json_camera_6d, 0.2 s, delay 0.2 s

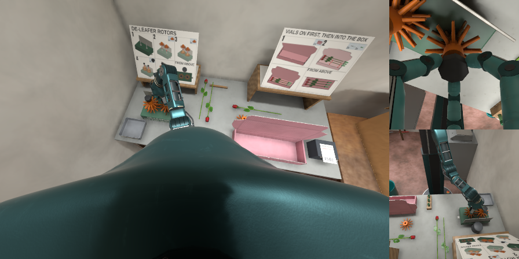R -187 -184 808, 1 37 93, 98 16 -7, 35, tips 0 -27 152, 22 13 152, -22 13 151. Base. Camera 863, 0 -38 -93
{"arm": {"position": [-0.187, -0.184, 0.808], "rotation": [0.179, -0.914, 0.363, 0.984, 0.164, -0.074], "gripper": 0.035, "thumb": [0.000, -0.027, 0.152], "index": [0.022, 0.013, 0.152], "middle": [-0.022, 0.013, 0.151]}, "base": [0.000, 0.000, 0.000]}

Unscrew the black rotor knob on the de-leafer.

{"arm": {"position": [-0.187, -0.184, 0.808], "rotation": [-0.649, -0.704, 0.287, 0.760, -0.604, 0.238], "gripper": 0.021, "thumb": [0.000, -0.013, 0.146], "index": [0.005, 0.003, 0.143], "middle": [-0.005, 0.003, 0.143]}, "base": [0.000, 0.000, 0.000]}
